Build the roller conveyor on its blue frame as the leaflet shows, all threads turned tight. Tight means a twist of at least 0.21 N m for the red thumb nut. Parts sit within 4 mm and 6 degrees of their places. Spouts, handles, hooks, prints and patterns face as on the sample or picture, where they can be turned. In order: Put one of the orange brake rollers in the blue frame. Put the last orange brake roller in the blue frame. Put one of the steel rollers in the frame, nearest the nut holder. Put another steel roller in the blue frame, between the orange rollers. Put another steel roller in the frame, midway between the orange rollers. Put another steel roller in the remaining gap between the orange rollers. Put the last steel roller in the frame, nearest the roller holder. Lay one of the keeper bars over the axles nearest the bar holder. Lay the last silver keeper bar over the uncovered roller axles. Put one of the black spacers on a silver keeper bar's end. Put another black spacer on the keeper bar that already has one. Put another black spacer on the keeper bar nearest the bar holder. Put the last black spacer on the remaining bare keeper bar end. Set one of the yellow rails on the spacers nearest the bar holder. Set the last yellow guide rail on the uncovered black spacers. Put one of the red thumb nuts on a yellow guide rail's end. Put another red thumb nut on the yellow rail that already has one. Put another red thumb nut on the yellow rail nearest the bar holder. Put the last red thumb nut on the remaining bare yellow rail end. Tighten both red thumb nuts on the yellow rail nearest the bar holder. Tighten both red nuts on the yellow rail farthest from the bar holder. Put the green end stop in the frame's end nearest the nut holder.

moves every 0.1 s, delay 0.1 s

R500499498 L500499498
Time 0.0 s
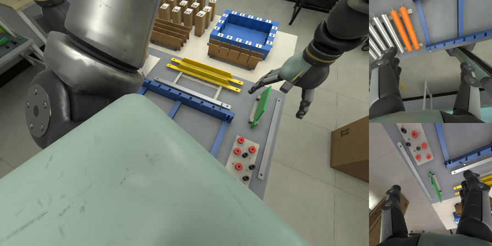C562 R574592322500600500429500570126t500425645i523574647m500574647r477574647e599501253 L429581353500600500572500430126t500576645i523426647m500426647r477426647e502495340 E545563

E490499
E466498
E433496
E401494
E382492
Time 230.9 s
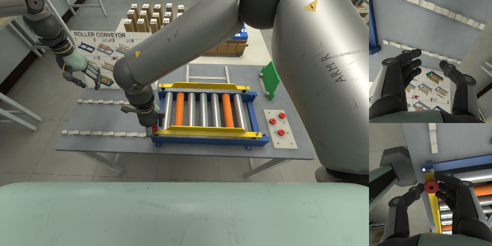C559 R472636327500600503511497599026t500479645i523516646m500523647r477517646e534522320 L403614368500600502402500480038t500529645i523473647m500473647r477473646e384522298 E500560

R501504499
R501504499
hold
hold
R500500499500512500500
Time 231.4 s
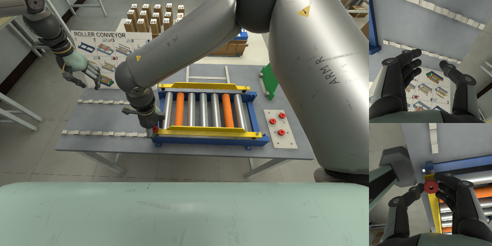C559 R472638327500600503511497599026t500479645i523516646m500522647r477517646e534523321 L403614368500600502402500480038t500529645i523473647m500473647r477473646e384522298 E500560

R500501499500526501500
R500500499500541502500
R500500500500552502500
R499500500500557502500
R499500500500558502500
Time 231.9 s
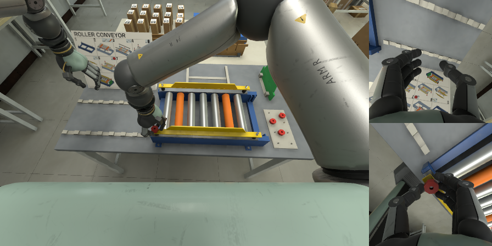C559 R472638327500600503562498578026t500479645i523516646m500522647r477517646e536529323 L403614368500600502402500480038t500529645i523473647m500473647r477473646e384522298 E500560

R499500500500558502500
R499500500500558502500
R500500501500559502500
R500500501500558502500e500505501
R500500500500559502500i500499500r500499500e499501500
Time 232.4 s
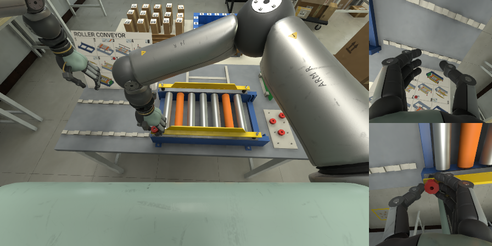C559 R471639328500600503598501481026t500480645i523516646m500523647r477517646e539539326 L402614368500600502402500480038t500529645i523473647m500473647r477473646e384522298 E500560

R500500500500559502500e497499499
R501500501500559502500e500500500
R501499501500558502500e500501500
R501500500500558502500e500501500
R501500500501559502500e499502500
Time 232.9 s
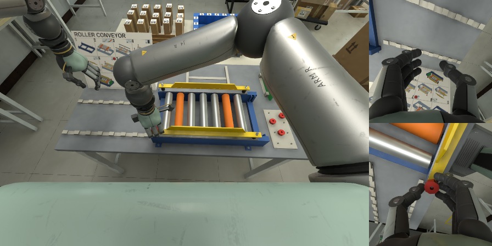C559 R472639328500600502529502404026t500480645i523516646m500523647r477516646e539538326 L402614368500600502402500480038t500529645i523473647m500473647r477473646e384522298 E500560

R501499500501558502500m500491498e501504501
R501499500500558502500e502502501
R501500500500558502500e500499500
R501500499500558502500m500490497e499503500
R501499499500558502500e500501500
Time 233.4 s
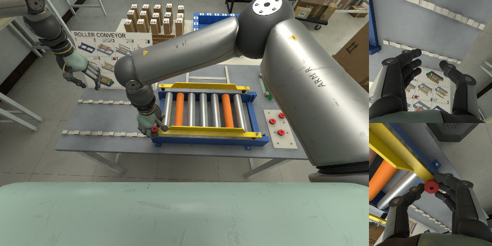C559 R472639328500600502428502431026t500480645i523516646m500523647r477516646e540539327 L402614368500600502402500480038t500529645i523473647m500473647r477473646e384522298 E500560

R501499499500558502500e500501500
R502500499501559502500e500500500
R501500499500559502500e500499500
R501499499500557502500e497500499
R501499499500555502500t500504499m500494499
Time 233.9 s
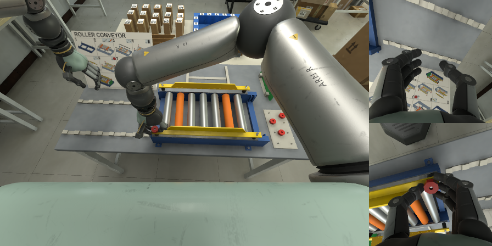C559 R473639328500600503405499532026t500479645i523516646m500522646r477516646e540539327 L403614368500600502402500480038t500529645i523473647m500473647r477473646e384522298 E500560

R501500499500540501500t500501500m500498500e500508501
R501500499500522501500t500499500m500501500
R501499499501509501500i500501500r500501500
R501499499500503500500t500499500i500502500m500501500r500502500
Rt500499500m500501500
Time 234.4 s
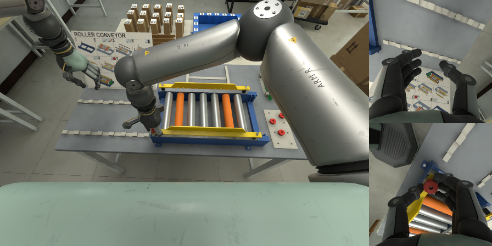C559 R473639328500600503442497581029t500478645i523516646m500524647r477516646e541541327 L403614368500600502402500480038t500529645i523473647m500473647r477473646e384522298 E500560

Rt500497500i500504500m500503500r500504500
Rt500493500i500509501m500506500r500509501
Ri500509501r500509501
Ri500507501m500503500
Ri500504500m500500499
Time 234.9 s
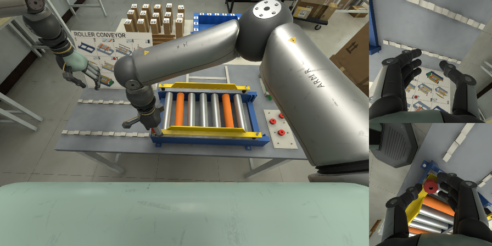C559 R473639327500600502442498582039t500472645i523524646m500529647r477524646e540541327 L403614368500600502402500480038t500529645i523473647m500473647r477473646e384522298 E500560

R501496499m500499500r500502500
R501490499m500499500
R504483499e503480498
R509477500e506473497
R521478504500497500500
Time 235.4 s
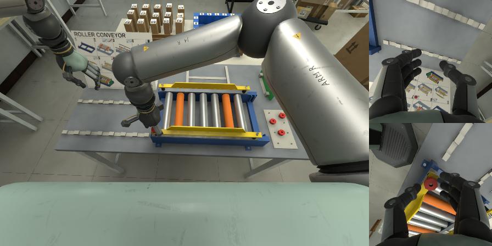C559 R473635327500600503442498582041t500470645i523528646m500528647r477528647e541537326 L403614368500600502402500480038t500529645i523473647m500473647r477473646e384522298 E500560

R536486509500492500500
R547493515500489500500
R551498517499488500500
R552501517500487500500e545493499
R552504516500487500500
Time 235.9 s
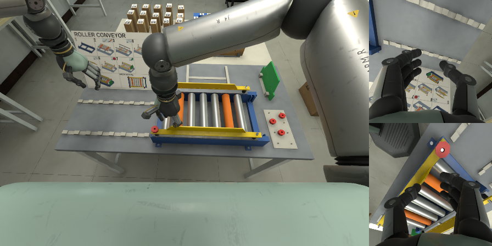C559 R492629334499600502431498572041t500470645i523528646m500528647r477528647e560530328 L403614368500600502402500480038t500529645i523473647m500473647r477473646e384522298 E500560

R550506514500488500500
R551507515500489500500
R552507516500488499500e540499491
R551508516499487499500e536500490
R550508515500485499500e538506489
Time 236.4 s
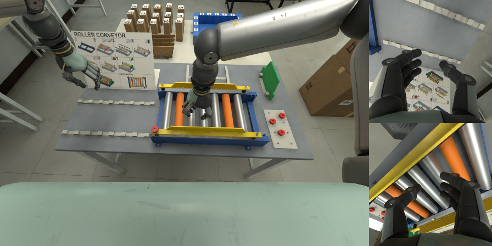C559 R520632343499600502416498554041t500470645i523528646m500528647r477528647e585528325 L402614368500600502402500480038t500529645i523473647m500473647r477473646e384522298 E500560

R552508514500484499500e538506487
R553508512500484500500e534504485
R553508510500485500500
R553508506500484499500
R552508504500484499500
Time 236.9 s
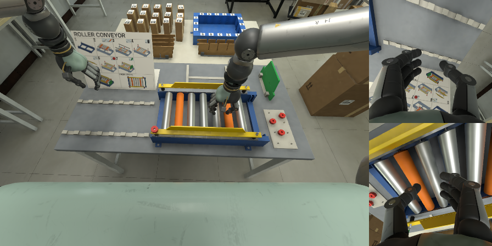C559 R548637350499600501404498528041t500470645i523528646m500528647r477528647e606530316 L402614368500600502402500480038t500529645i523473647m500473647r477473646e384522298 E500560

R553508503500484499500
R553508501500484500500e532515478
R553508499500485500500e529516478
R554509500500488499500e524512479
R552509501500489499500e521513480
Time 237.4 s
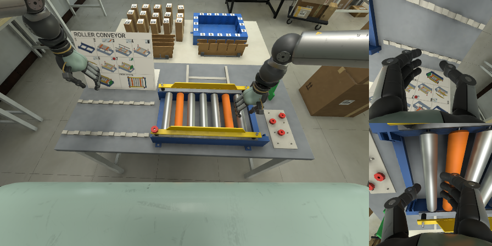C559 R577642352499600500400499498041t500470645i523528646m500528647r477528647e623536304 L402614368500600502402500480038t500529645i523473647m500473647r477473646e384522298 E500560

R552510500500489499500e519514481
R552511500500488499500e517515482
R552512500500486499500e513514485
R549515500500487499500
R543517500501489500500
